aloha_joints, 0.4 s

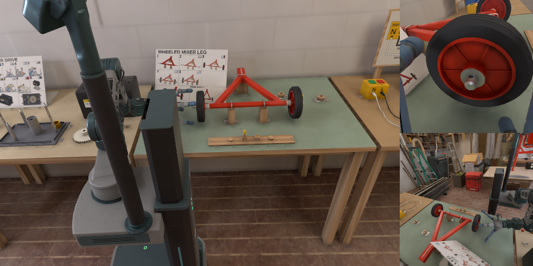R joints 82 5 55 120 77 -9 -134, -222 -518 100, -95 -23 -21, 3 62 -79, 143, tips 0 -81 158, 124 0 138, 0 81 158, -124 0 138. Torso joints 565. Base. Camera -296 752 875, 2 -80 -60, -100 2 -6
[1.426, 0.093, 0.953, 2.098, 1.342, -0.160, -2.333, 0.89, 0.000, -0.081, 0.158, 0.124, 0.000, 0.138, 0.000, 0.081, 0.158, -0.124, 0.000, 0.138, 0.565, 0.000, 0.000, 0.000]

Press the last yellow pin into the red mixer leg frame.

[1.361, 0.176, 0.618, 2.050, 1.210, 0.211, -2.247, 0.67, 0.000, -0.062, 0.158, 0.124, 0.000, 0.139, 0.000, 0.063, 0.158, -0.123, 0.000, 0.139, 0.565, 0.000, 0.000, 0.000]
